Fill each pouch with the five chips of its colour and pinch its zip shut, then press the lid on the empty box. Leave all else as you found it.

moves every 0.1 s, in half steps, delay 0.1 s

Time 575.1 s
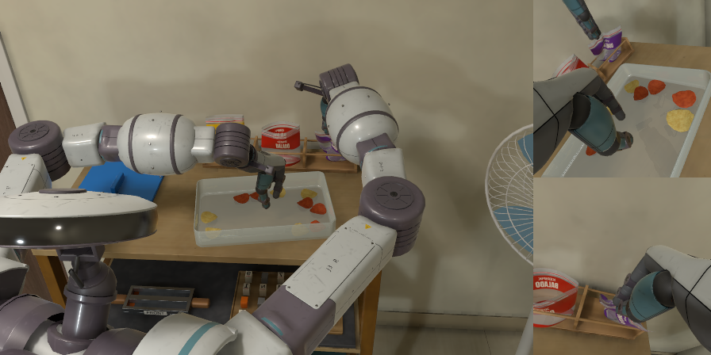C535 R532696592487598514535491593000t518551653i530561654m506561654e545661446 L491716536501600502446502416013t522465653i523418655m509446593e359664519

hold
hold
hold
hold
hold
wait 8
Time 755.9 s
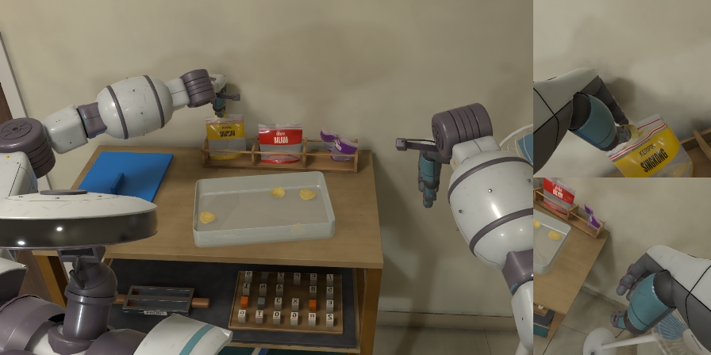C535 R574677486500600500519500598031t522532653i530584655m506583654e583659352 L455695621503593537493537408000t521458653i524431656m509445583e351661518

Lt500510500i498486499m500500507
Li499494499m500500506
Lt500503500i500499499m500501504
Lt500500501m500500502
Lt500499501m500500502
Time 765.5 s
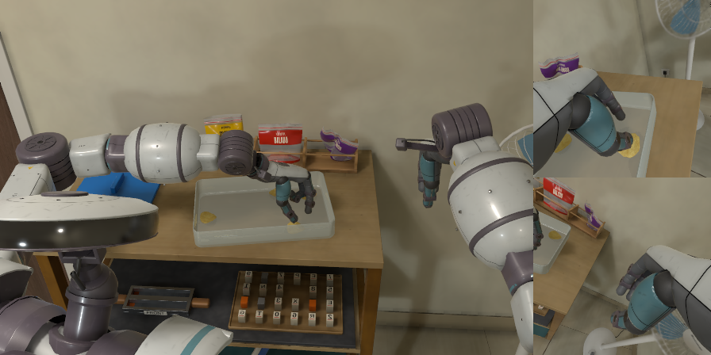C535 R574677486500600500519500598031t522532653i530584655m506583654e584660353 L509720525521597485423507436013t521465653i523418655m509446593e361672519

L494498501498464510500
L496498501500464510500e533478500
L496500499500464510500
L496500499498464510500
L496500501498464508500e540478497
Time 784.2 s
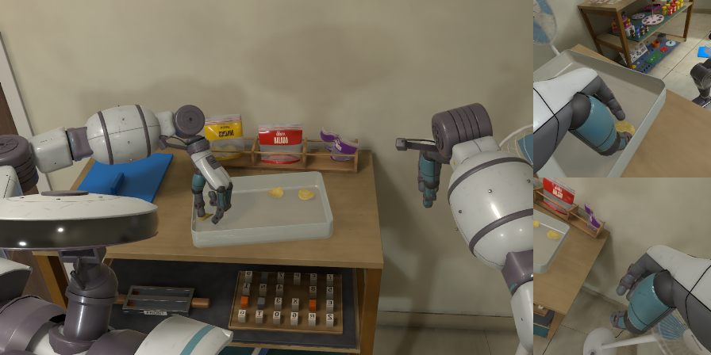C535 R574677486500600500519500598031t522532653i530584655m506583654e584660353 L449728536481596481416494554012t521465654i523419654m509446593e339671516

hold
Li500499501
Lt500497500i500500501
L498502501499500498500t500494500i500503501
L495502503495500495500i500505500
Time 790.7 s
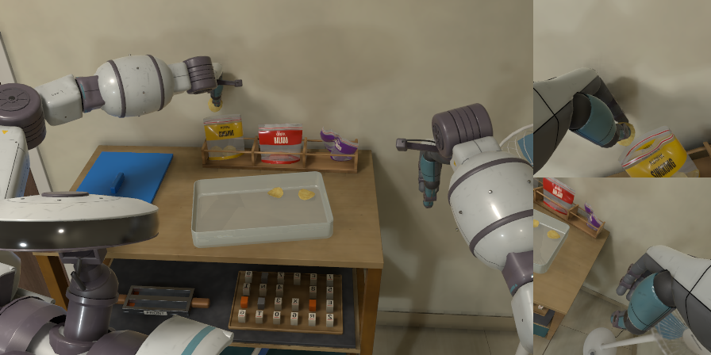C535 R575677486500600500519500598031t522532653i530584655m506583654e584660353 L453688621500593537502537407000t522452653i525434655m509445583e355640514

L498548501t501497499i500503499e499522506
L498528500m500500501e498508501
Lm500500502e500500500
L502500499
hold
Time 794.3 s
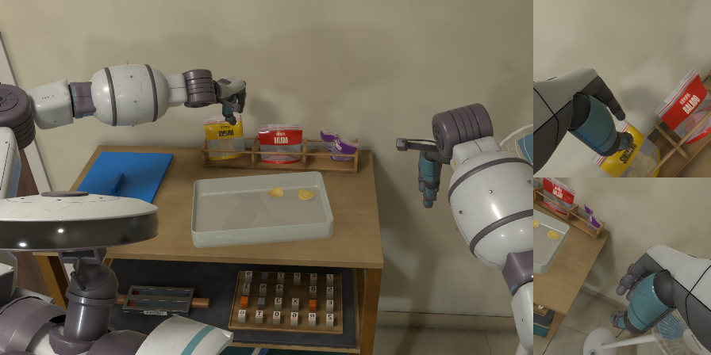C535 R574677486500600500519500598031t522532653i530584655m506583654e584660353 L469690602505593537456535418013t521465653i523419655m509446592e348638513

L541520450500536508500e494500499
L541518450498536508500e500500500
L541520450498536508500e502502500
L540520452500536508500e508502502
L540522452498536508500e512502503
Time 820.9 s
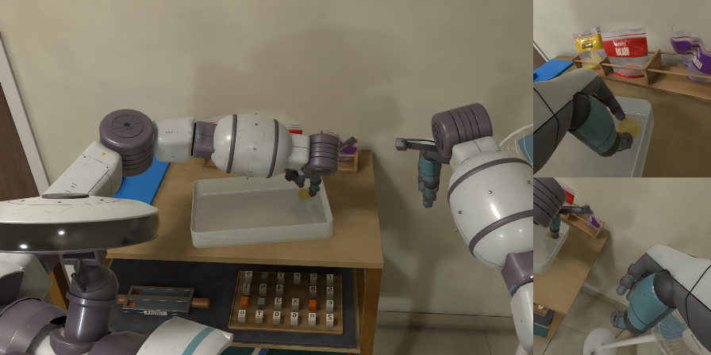C535 R574677486500600500519500598031t522532653i530584655m506583654e584661353 L516726557516596522565506424013t521465653i523419655m509446593e413654508

L500516498
hold
hold
hold
hold
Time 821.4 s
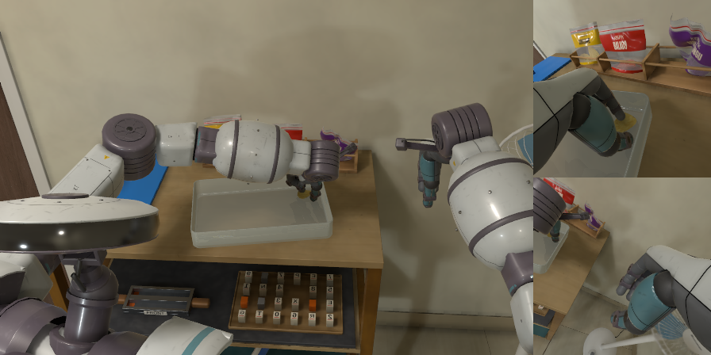C535 R574677486500600500519500598031t522532653i530584655m506583654e584661353 L516728557516596522565506424013t522465653i523419655m509446593e414657509

hold
hold
hold
L499504504497500497500t499500500
L497502505495500495500t499496500i500504500e491496504
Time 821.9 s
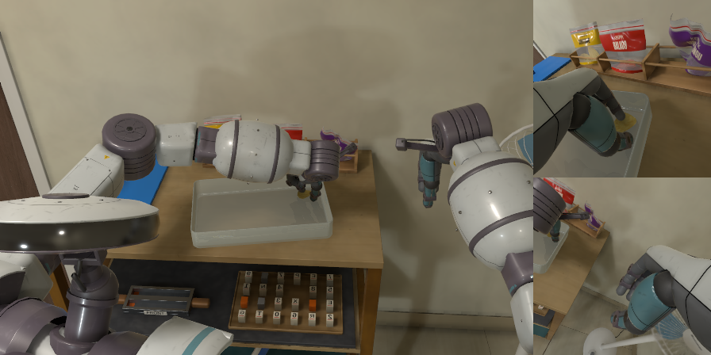C535 R574677486500600500519500598031t522532653i530584655m506583654e584661353 L516728557516596521565506424012t522465653i523419655m509446593e414657509

L494502507495500497500
L495502505498500500500t500496500i500504500
L497502503t500496500i500504500
L497502503i500504500
L497502505t500496500i501504500
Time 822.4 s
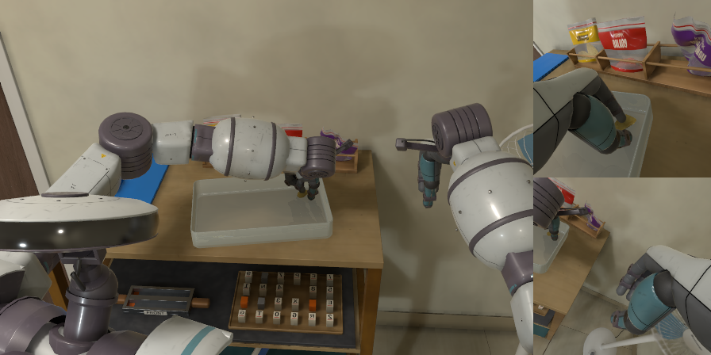C535 R574677486500600500519500598031t522532653i530584655m506583654e584660353 L515729558518597519565502424005t521460653i524424655m509446593e412656509

L497502505t500501500i501504500
L497502505i501504500
L497502505i500504500
L497500503i500504500
Li500504500
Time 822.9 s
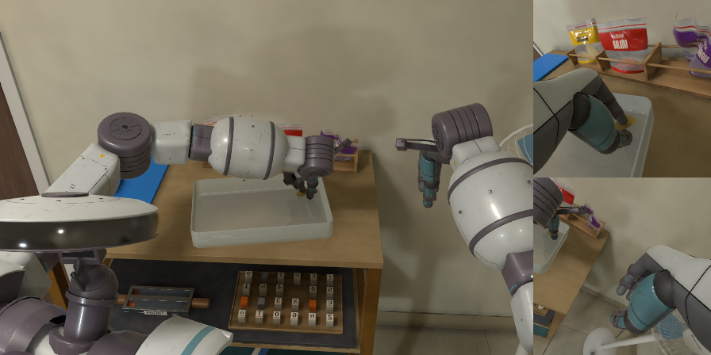C535 R574677486500600500519500598031t522532653i530584655m506583654e584660353 L514729559518597519565502424003t521461653i524431655m509446593e411656510

L500498500t500498500i500501500
L500496500t500495499i500503499m500500499
L500492500t501493498i501504498m500501496
L500490500t500494499i501505499
L505484495m500500496
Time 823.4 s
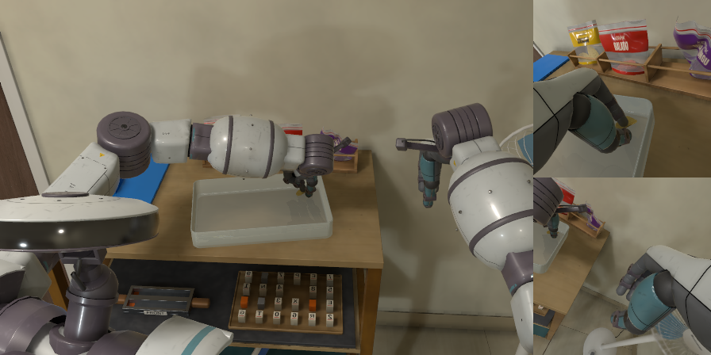C535 R574677486500600500519500598031t522532653i530584655m506583654e584660353 L514727559518596519565503424000t522457652i525434654m509446590e411656510

L508476492i500503499m500500496
L508456492t500497500i500503499m500500496
L503434495m500500496e499464494
L500416498e498454491
L500416500t501497499i501503499m500499498e498456491
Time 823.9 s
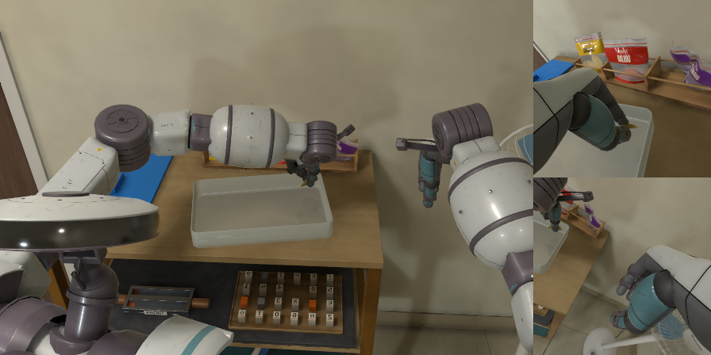C535 R575677486500600500519500598031t522532653i530584655m506583654e584660353 L516715557518596519565503424000t521455653i525436654m509446584e411651509

L500448500i501504499m500499498e499472494
L500482500
hold
Li500503499
hold
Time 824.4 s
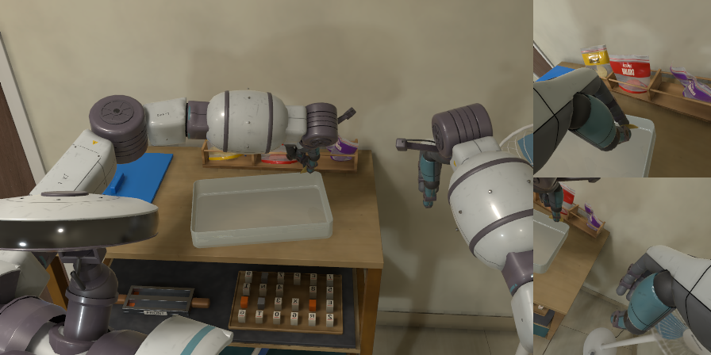C535 R575677486500600500519500598031t522532653i530584655m506583654e584660353 L516706557518597519565503424000t522455653i526437654m509445582e411645507

hold
hold
hold
hold
hold
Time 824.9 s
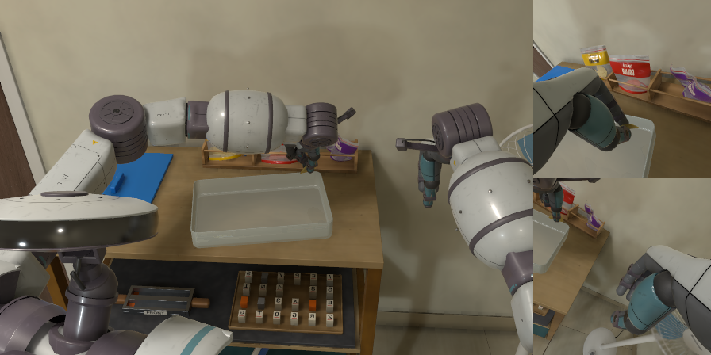C535 R574677486500600500519500598031t522532653i530584655m506583654e584660353 L516706557518597519565503424000t522455653i525437654m509445582e411645507

hold
hold
hold
hold
hold
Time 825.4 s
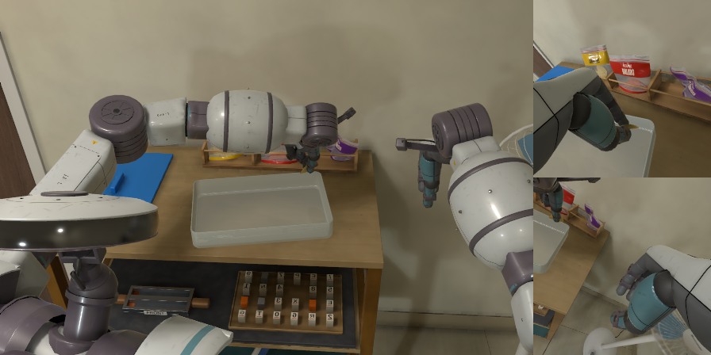C535 R574677486500600500519500598031t522532653i530584655m506583654e584660353 L516706557518597519565503424000t522455653i525437654m509445582e411645507

hold
hold
hold
hold
hold
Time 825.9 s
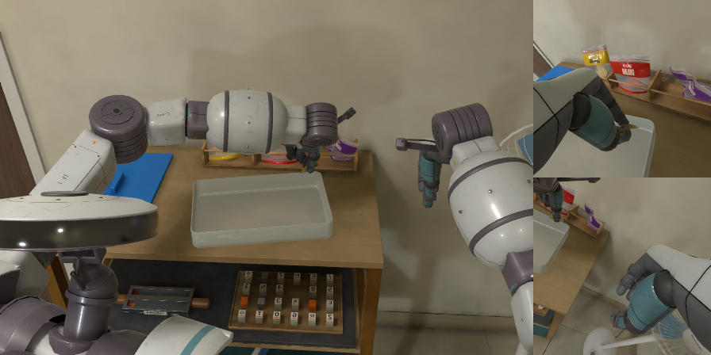C535 R574677486500600500519500598031t522532653i530584655m506583654e584660353 L516706557518597519565503424000t522455653i525437654m509445582e411645507

hold
hold
hold
hold
hold
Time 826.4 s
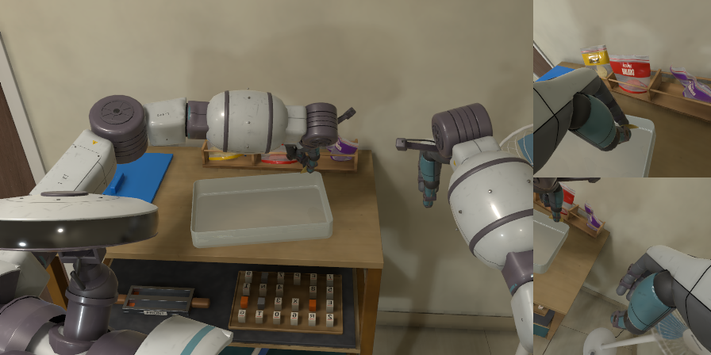C535 R574677486500600500519500598031t522532653i530584655m506583654e584660353 L516706557518597519565503424000t522455653i525437654m509445582e411645507

hold
hold
hold
hold
hold
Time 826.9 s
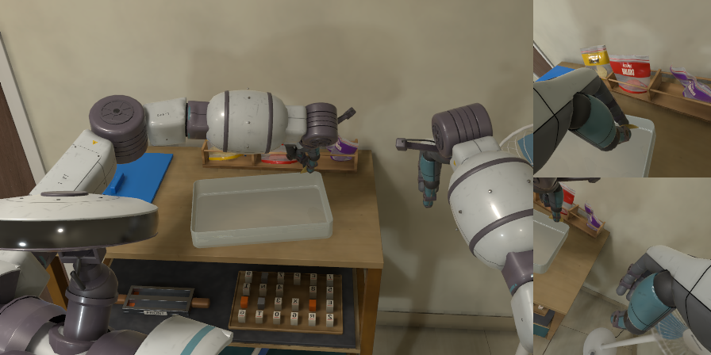C535 R574677486500600500519500598031t522532653i530584655m506583654e584660353 L516706557518597519565503424000t522455653i525437654m509445582e411645507

hold
hold
hold
hold
hold
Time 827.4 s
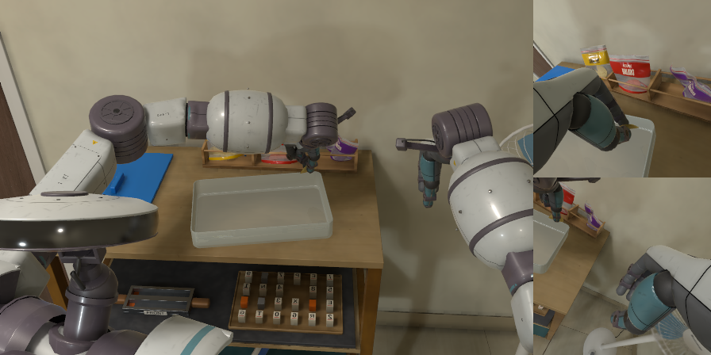C535 R574677486500600500519500598031t522532653i530584655m506583654e584660353 L516706557518597519565503424000t522455653i525437654m509445582e411645507

hold
hold
hold
hold
hold
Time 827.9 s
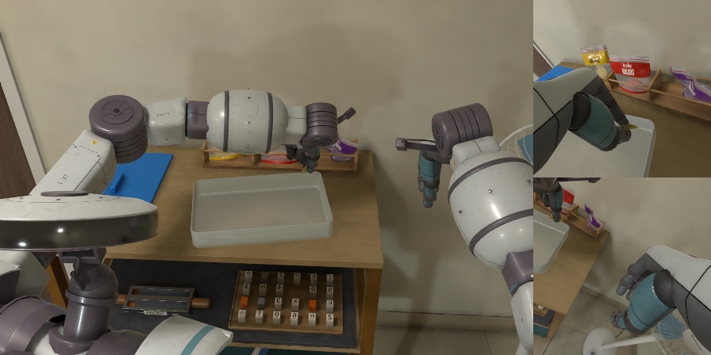C535 R574677486500600500519500598031t522532653i530584655m506583654e584660353 L516706557518597519565503424000t522455653i525437654m509445582e411645507

hold
hold
Lt501496499i500502499
hold
hold
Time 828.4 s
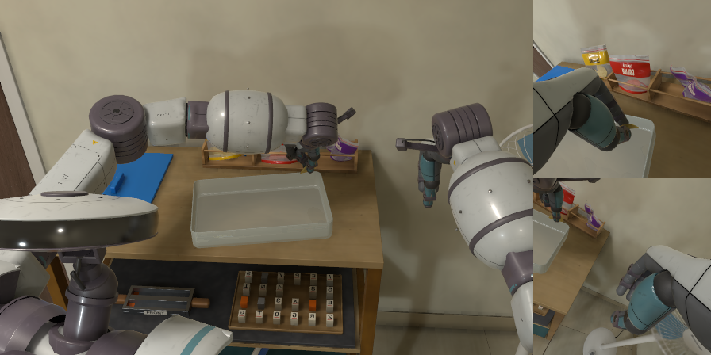C535 R574677486500600500519500598031t522532653i530584655m506583654e584660353 L516706557518597519565503424000t522455653i525436654m509445582e411645507

hold
hold
hold
hold
hold
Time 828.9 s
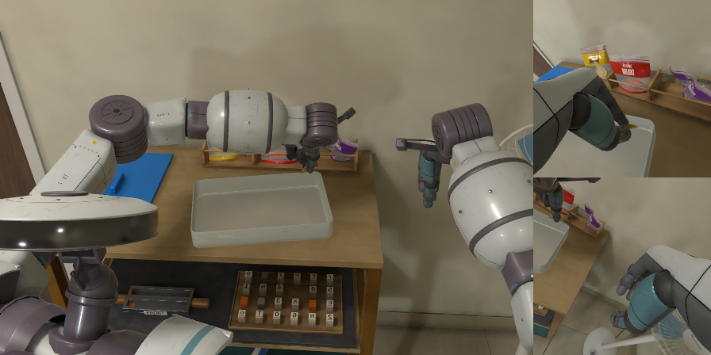C535 R574677486500600500519500598031t522532653i530584655m506583654e584660353 L516706557518597519565503424000t522455653i525436654m509445582e411645507

hold
hold
hold
hold
hold
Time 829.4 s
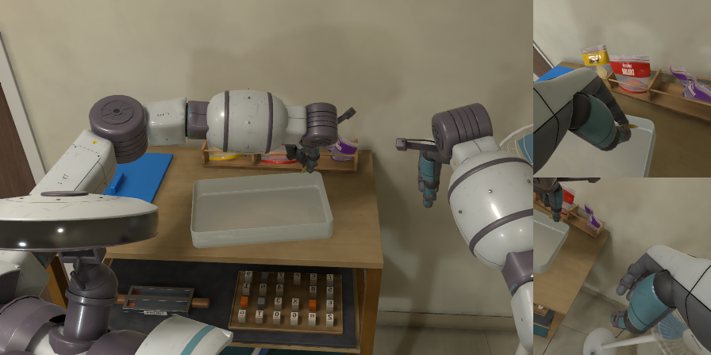C535 R574677486500600500519500598031t522532653i530584655m506583654e584660353 L516706557518597519565503424000t522455653i525436654m509445582e411645507

hold
hold
hold
hold
hold
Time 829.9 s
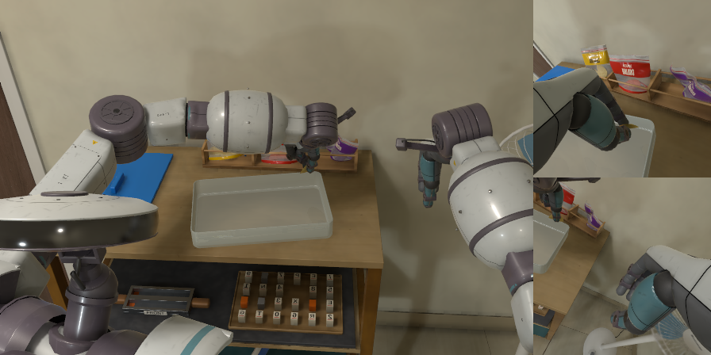C535 R574677486500600500519500598031t522532653i530584655m506583654e584660353 L516706557518597519565503424000t522455653i525436654m509445582e411645507

hold
hold
hold
hold
hold
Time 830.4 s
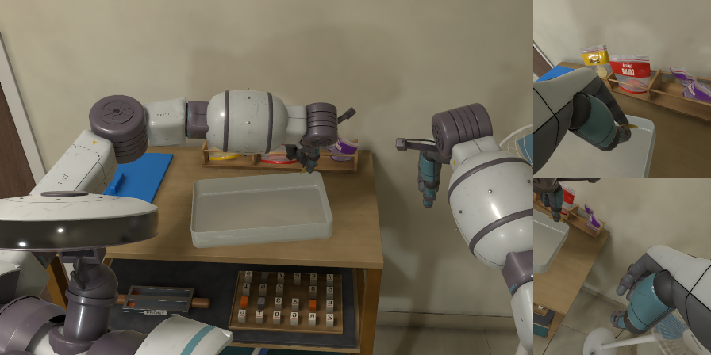C535 R574677486500600500519500598031t522532653i530584655m506583654e584660353 L516706557518597519565503424000t522455653i525436654m509445582e411645507

hold
hold
hold
hold
hold
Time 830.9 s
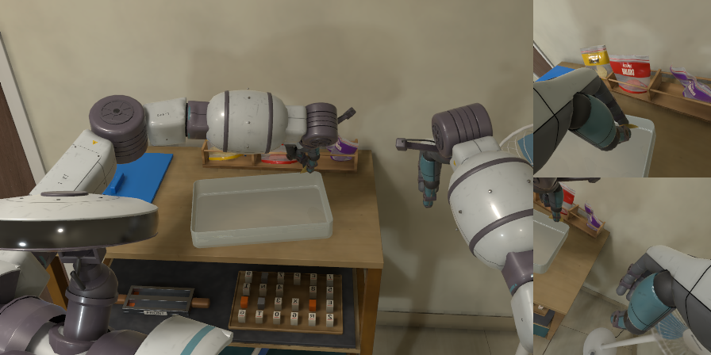C535 R574677486500600500519500598031t522532653i530584655m506583654e584660353 L516706557518597519565503424000t522455653i525436654m509445582e411645507

hold
hold
hold
hold
hold
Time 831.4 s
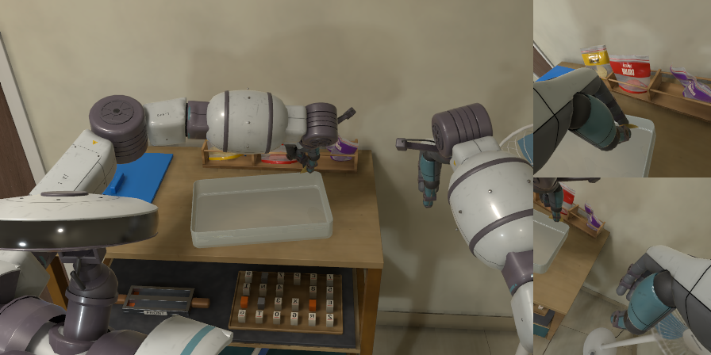C535 R574677486500600500519500598031t522532653i530584655m506583654e584660353 L516706557518597519565503424000t522455653i525436654m509445582e411645507

hold
hold
hold
hold
hold
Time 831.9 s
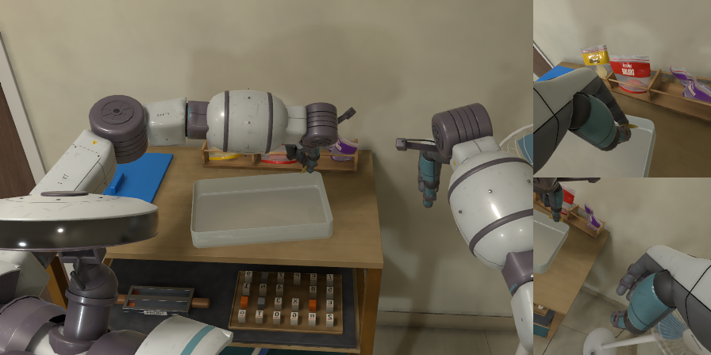C535 R574677486500600500519500598031t522532653i530584655m506583654e584660353 L516706557518597519565503424000t522455653i525436654m509445582e411645507

hold
hold
hold
hold
hold
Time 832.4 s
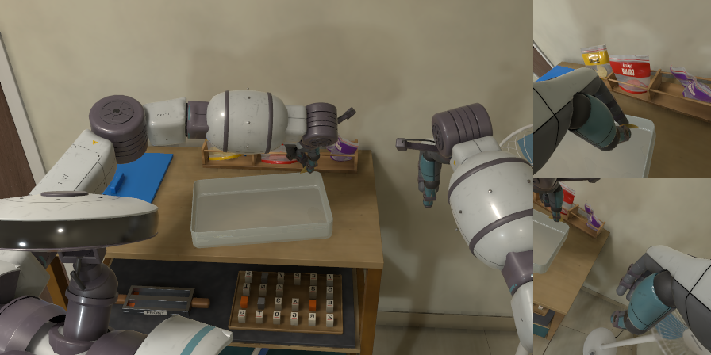C535 R574677486500600500519500598031t522532653i530584655m506583654e584660353 L516706557518597519565503424000t522455653i525436654m509445582e411645507

hold
hold
hold
L475488525498502501500
L450476552495506505500
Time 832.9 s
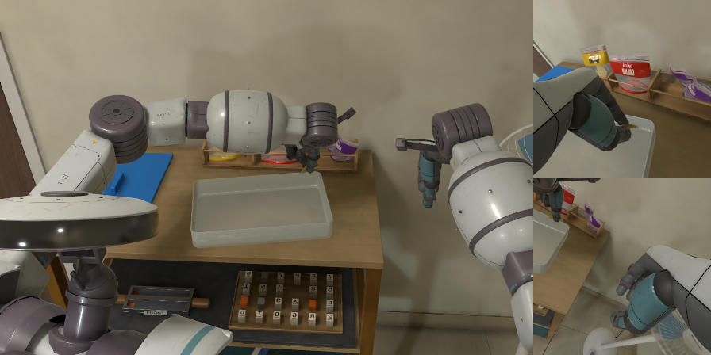C535 R575677486500600500519500598031t522532653i530584655m506583654e584660353 L515706557518597519565503424000t522455653i525436654m509445582e411645507

L434466568494508507500e449482514
L429466571494508507500e448478512
L429466571494510507500e448480512
L430464569494510507500
L428466569494508509500
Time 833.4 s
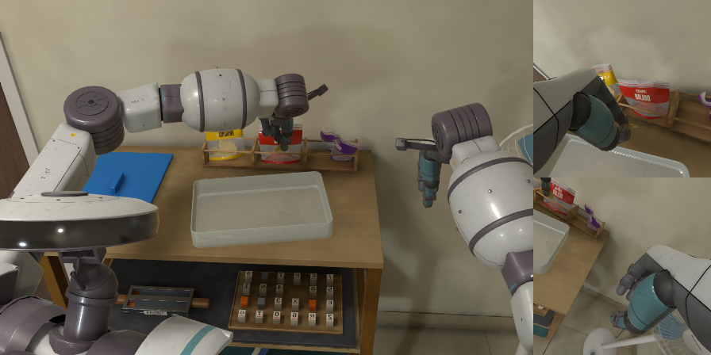C535 R574677486500600500519500598031t522532653i530584655m506583654e584660353 L497697576513598512559502419000t522455653i525436654m509445582e398641511

L429466571494508509500
L431466572494510507500e464490506
L431466572494510507500e468486503
L429468571494510509500e471492501
L429470571496508507500e477494503
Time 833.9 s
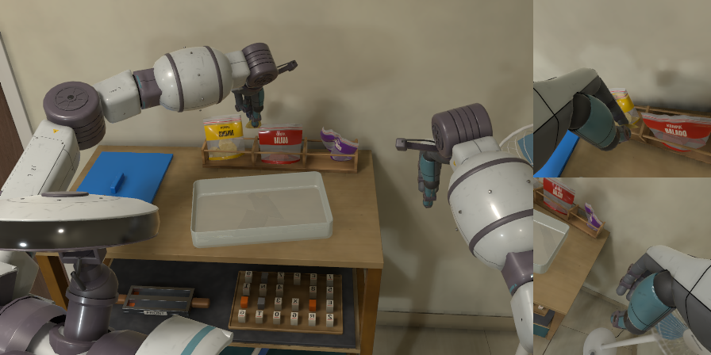C535 R574677486500600500519500598031t522532653i530584655m506583654e584660353 L478688595506600505551501414000t522455653i525436654m509445582e387638512

L427478571497506505500e479496503
L427482573497506505500
L430492569497506503500
L440504561499504504500
L461526540
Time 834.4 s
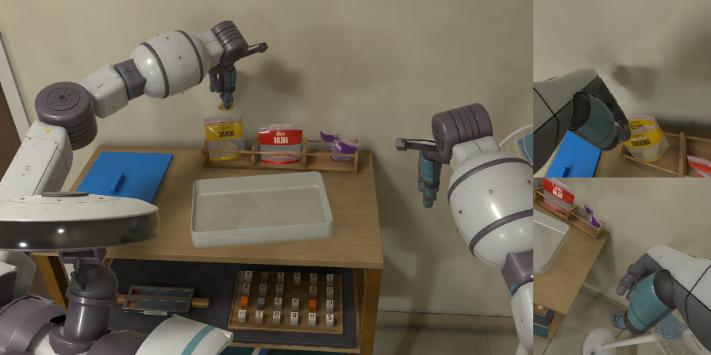C535 R574677486500600500519500598031t522532653i530584655m506583654e584660353 L457684615501600500546499411000t522454653i525436654m509445582e382640514

L484542517
L497548503e490514506
L500544500
L500526498500500500500
hold
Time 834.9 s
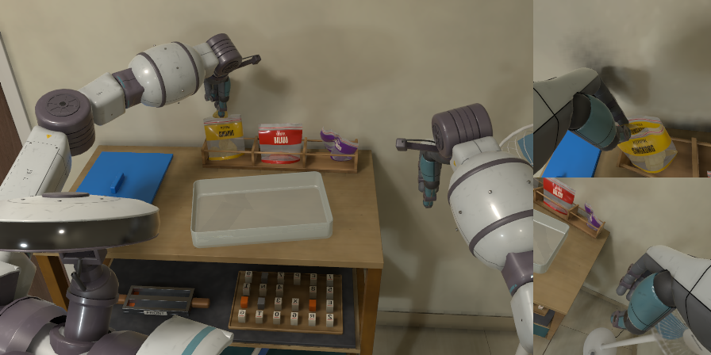C535 R575677486500600500519500598031t522532653i530584655m506583654e584661353 L455694617500600500546500411000t522454653i525436654m509445582e380643515

hold
hold
hold
hold
hold
